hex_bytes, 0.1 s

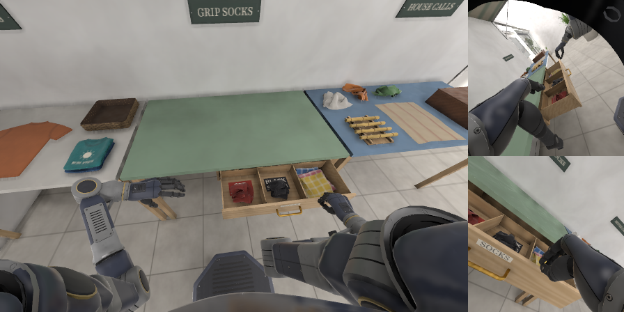R 388 668 262, -5 91 41, -11 -41 90, 0, tips 14 42 123, 21 51 125, 4 51 125, -12 51 122, -27 53 109. L -247 574 237, 41 91 11, -88 42 -22, 96, tips 15 18 120, 21 -108 123, 4 -112 122, -12 -113 118, -28 -110 98. Base. Camera 1492, 0 79 62, 100 0 0

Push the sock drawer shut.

8037FB7F87FD7FA7FDFFF8008008008008008008008008008008008008008008008088037FC8087FE801000800800800800800800800800800800800800800800800772863800
